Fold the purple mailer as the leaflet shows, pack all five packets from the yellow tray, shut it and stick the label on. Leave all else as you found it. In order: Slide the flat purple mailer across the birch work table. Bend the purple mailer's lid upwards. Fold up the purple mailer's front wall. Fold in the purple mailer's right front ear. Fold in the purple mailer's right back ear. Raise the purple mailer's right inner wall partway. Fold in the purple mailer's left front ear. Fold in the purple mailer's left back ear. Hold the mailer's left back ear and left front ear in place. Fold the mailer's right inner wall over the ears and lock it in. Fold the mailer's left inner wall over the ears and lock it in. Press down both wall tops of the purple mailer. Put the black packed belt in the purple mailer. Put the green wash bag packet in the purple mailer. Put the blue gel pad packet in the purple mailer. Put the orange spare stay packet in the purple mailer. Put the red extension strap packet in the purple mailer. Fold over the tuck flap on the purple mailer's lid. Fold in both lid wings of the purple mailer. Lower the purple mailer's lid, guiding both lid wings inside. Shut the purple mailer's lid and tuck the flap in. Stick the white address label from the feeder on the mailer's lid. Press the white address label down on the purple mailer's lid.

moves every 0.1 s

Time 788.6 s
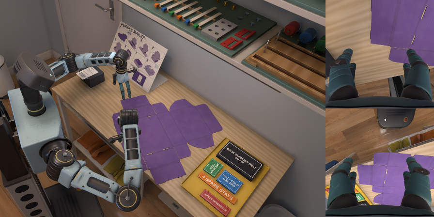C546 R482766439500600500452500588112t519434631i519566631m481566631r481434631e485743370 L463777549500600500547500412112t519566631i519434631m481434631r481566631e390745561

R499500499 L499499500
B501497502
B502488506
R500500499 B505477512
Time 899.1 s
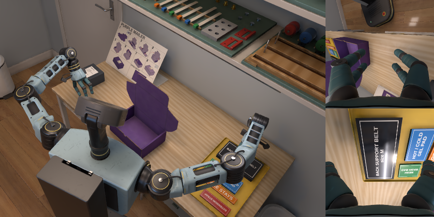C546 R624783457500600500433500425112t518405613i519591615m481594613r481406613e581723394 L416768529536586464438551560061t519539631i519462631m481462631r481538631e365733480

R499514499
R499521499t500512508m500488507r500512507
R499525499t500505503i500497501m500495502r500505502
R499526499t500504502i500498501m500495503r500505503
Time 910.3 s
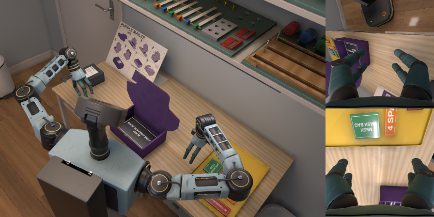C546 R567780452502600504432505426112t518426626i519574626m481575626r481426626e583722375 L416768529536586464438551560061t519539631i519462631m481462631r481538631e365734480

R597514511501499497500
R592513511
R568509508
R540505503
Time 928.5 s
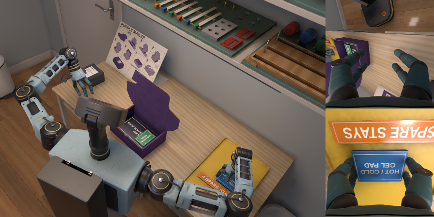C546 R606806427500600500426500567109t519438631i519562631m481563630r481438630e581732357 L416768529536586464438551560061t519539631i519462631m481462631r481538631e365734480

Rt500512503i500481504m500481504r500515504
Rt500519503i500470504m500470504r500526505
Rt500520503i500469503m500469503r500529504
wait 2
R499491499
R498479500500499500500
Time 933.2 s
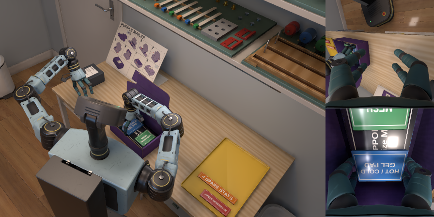C546 R479800503500600500430500428105t519440631i519561631m481560631r481440632e527729444 L416769529536586464438551560061t519539631i519462631m481462631r481538631e365734480

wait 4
R502499498
hold
hold
hold
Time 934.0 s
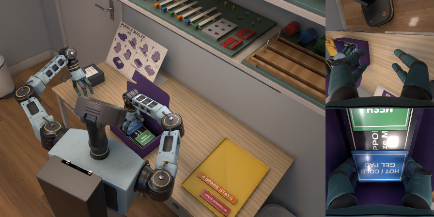C546 R480800503500600500430500428105t519439631i519561631m481561631r481439631e528729444 L416769529536586464439551560061t519539631i519462631m481462631r481538631e365734480

hold
Rt500509502i500485503m500484503r500513503
Rt500499500i500499500m500499500r500499500
Rt500498500i500502500m500502500r500498500
Rt500496500i500504500m500504500r500496500
Rt500493498i500508498m500509498r500493498
Rt500493498i500508498r500493498
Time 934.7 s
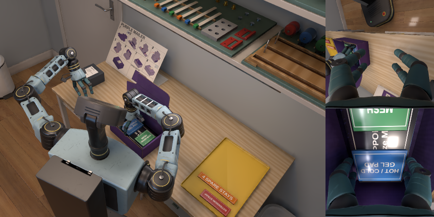C546 R480800503500600500430500428112t519433630i519566630m481567630r481433630e528729444 L416769529536586464439551560061t519539631i519462631m481462631r481538631e365734480

Ri500505498m500505498r500495498
Rr500498499
hold
hold
R500471498t500507502i500494502m500494502r500507502
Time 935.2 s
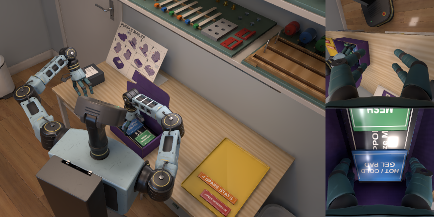C546 R480800502500600500430500428112t519430629i519570629m481570629r481430629e528729444 L416769529536586464438551560061t519539631i519462631m481462631r481538631e365734480

R503445495t500514502i500488502m500489502r500513502
R514432484t500512502i500489502r500511502
R528437469t500513501i500486501m500486501r500513501
R544456453499499500500t500512500i500488500m500487500r500512500
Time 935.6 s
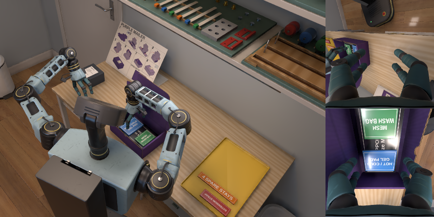C546 R484781498500600501430501428094t519446631i519556631m481557631r481444631e534720442 L416769529536586464439551560061t519539631i519462631m481462631r481538631e365734480

R555475441t500511500i500488500m500488500r500511500
R561489433t500511500i500489500m500488500r500511500
R563495430t500511500i500488500m500488500r500511500e568490443
R563497429t500511500i500488500m500488500r500511500
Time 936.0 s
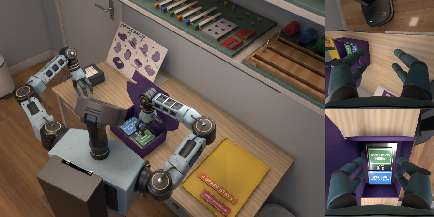C546 R501777482500600501431501428070t519458631i519544631m481544631r481455631e557715429 L416769529536586464439551560061t519539631i519462631m481462631r481538631e365734480

R564498429498499500500t500510500i500488500m500488500r500511500
R564498429t500505500i500495500m500495500r500505500
R565499429t500504500i500495500m500495500r500505500
R566500431
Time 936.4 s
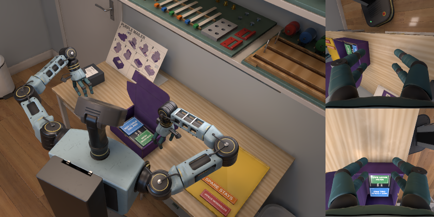C546 R524776459500600501432501427051t519467631i519535631m481535631r481465631e575715406 L416769529536586464439551560061t519539631i519462631m481462631r481538631e365734480

R567502434t500507498i500489498m500489498r500511498
R570505437t500503499i500496499m500496499r500505499
R573508441499499499500t500499500i500501500m500500501r500501500
R576510445i500503501m500503501
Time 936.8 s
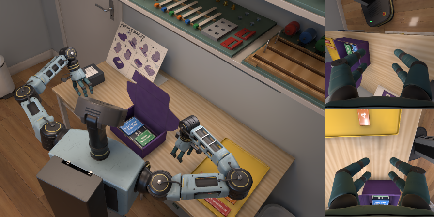C546 R546778441499600501432501427044t519470631i519530631m481530631r481470631e583723377 L416769529536586464439551560061t519539631i519462631m481462631r481538631e365734480

R578512449m500503501
R580514451498499499500i500501500
R581515452
R582515452
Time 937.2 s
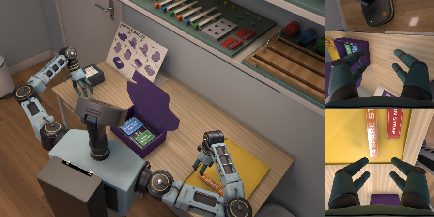C546 R571782428499600501433500426047t519468631i519532631m481532631r481469631e579731353 L416768529536586464439551560061t519539631i519462631m481462631r481538631e365734480

R578514454499499499500e481515463
R557510465
R533506478
hold
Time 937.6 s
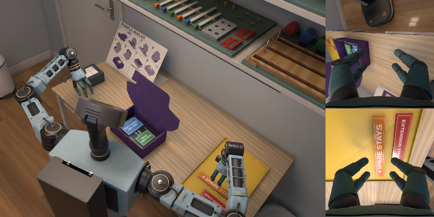C546 R588785419499600501433500425047t519468631i519532631m481532631r481469631e575734344 L416768529536586464438551560061t519539631i519462631m481462631r481538631e365734480

hold
hold
hold
R500519499
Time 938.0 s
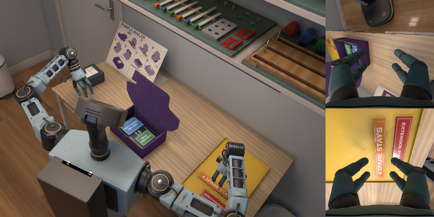C546 R589785418500600500433500426047t519468631i519532631m481532631r481469631e575735343 L416768529536586464438551560061t519539631i519462631m481462631r481538631e365734480

R500538499
R500551499
R499551499
R499543499
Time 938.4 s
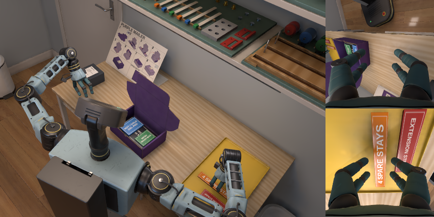C546 R590799419499600500433499425048t519468631i519532631m481532631r481469631e575734344 L416768529536586464438551560061t519539631i519462631m481462631r481538631e365734480

R499532499
R499520499
hold
hold
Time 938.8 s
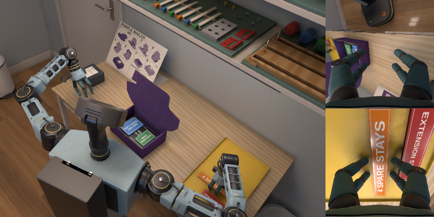C546 R589806419500600500433500426048t519468631i519532631m481532631r481469631e576734345 L416768529536586464438551560061t519539631i519462631m481462631r481538631e365734480

hold
Rr500499500
hold
Rt500505500i500495500m500495500r500505500
hold
Rt500505500
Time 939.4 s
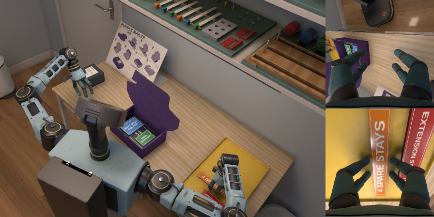C546 R589806419500600500433500426041t519472631i519529631m481529631r481471631e576734345 L416769529536586464438551560061t519539631i519462631m481462631r481538631e365734480

R500501499t500505500i500495500m500495500r500505500
Rt500505500i500495500m500495500r500505500
Rt500505500i500495500m500495500r500505500
Rt500505500i500495500m500495500r500505500
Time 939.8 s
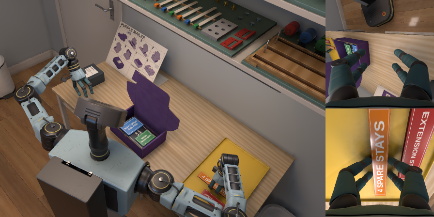C546 R589806419500600500433500425032t519476631i519525631m481525631r481476631e576734345 L416769529536586464438551560061t519539631i519462631m481462631r481538631e365734480

Rt500500499i500501500m500495500r500505500
Rt500502499i500498499m500497499r500502499
Rt500505499i500492498m500492498r500507498
Rt500508499i500488497m500489497r500511497
hold
hold
Rt500506498
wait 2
R500492499
R499480499
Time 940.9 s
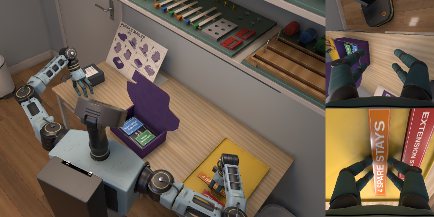C546 R589806419500600500433500426030t519478631i519524631m481524631r481478631e576734345 L416769529536586464438551560061t519539631i519462631m481462631r481538631e365734480

R495459501
R487443505
R468441513
R449449522499501500500
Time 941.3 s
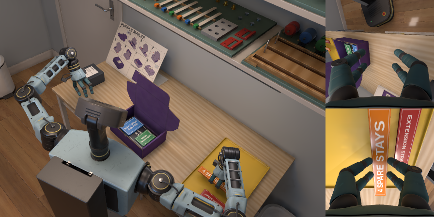C546 R586791420500600501433501426030t519478631i519524631m481524631r481478631e575734344 L416768529536586464438551560061t519539631i519462631m481462631r481538631e365734480

R434460530
R426468535499502500500
R424474540
R425480544e520481567
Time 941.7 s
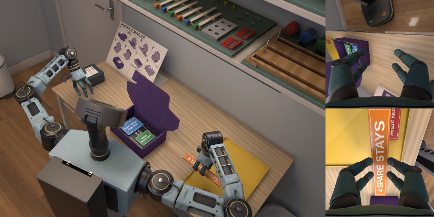C546 R565780430501600500432501427030t519478631i519524631m481524631r481478631e580731355 L416768529536586464438551560061t519539631i519462631m481462631r481538631e365734480

R427485550500501501500e516477580
R429490554
R432494558
R433497561
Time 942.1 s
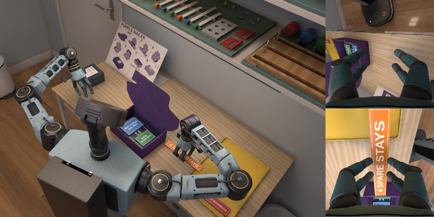C546 R543776445501600499431500427030t519478631i519524631m481524631r481478631e583724381 L416769529536586464438551560061t519539631i519462631m481462631r481538631e365734480

R434499563
R434499564e470487589
R434499564502501501500e461489584
R435500564e454492578
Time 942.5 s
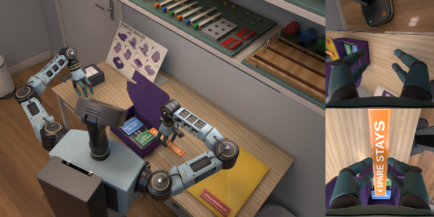C546 R523776464501600498431500427030t519478631i519524631m481524631r481478631e574720409 L416769529536586464438551560061t519539631i519462631m481462631r481538631e365734480

R435500564e447495572
R435500564
R435500564
R438500560
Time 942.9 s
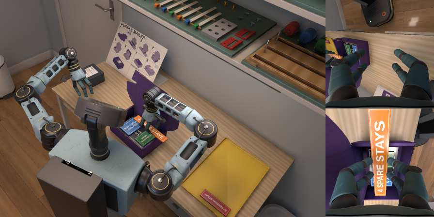C546 R502776484501600498431500428030t519478631i519524631m481524631r481478631e556718430 L416769529536586464438551560061t519539631i519462631m481462631r481538631e365734480

R454500544
hold
hold
hold
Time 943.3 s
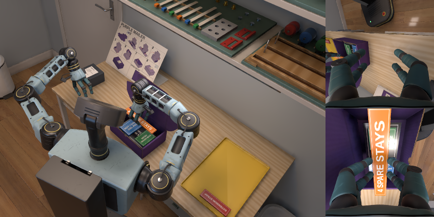C546 R491776495501600499431500428030t519478631i519524631m481524631r481478631e543719438 L416769529536586464438551560061t519539631i519462631m481462631r481538631e365734480

hold
hold
hold
hold
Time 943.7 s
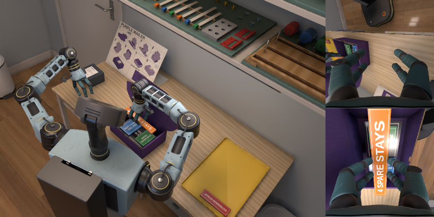C546 R490776495500600500431500428030t519478631i519524631m481524631r481478631e543719438 L416769529536586464439551560061t519539631i519462631m481462631r481538631e365734480

R499519500
R498538501
R498550501
R499549500
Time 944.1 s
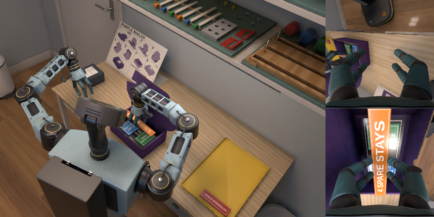C546 R490783495500600500431500428030t519478631i519524631m481524631r481478631e542723439 L416769529536586464438551560061t519539631i519462631m481462631r481538631e365734480

R500541499
R500531499
R500520498
hold
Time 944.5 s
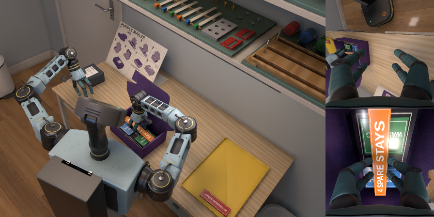C546 R490796496500600500431500428030t519478631i519524631m481524631r481478631e541729440 L416769529536586464438551560061t519539631i519462631m481462631r481538631e365734480

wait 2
R501499499
R501499499
Rt500504499i500492498m500492498r500507498
Rt500501500i500497500m500497500r500502500
Rt500499500i500501500m500501500r500499500
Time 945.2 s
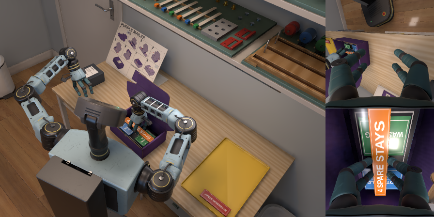C546 R490797496500600500431500428031t519477631i519524631m481524631r481477631e541729440 L416769529536586464438551560061t519539631i519462631m481462631r481538631e365734480

Rt500497500i500503500m500503500r500497500
Rt500495500i500505500m500505500r500495500
Rt500493500i500507500m500507500r500492500
Ri500505500m500505500r500494500
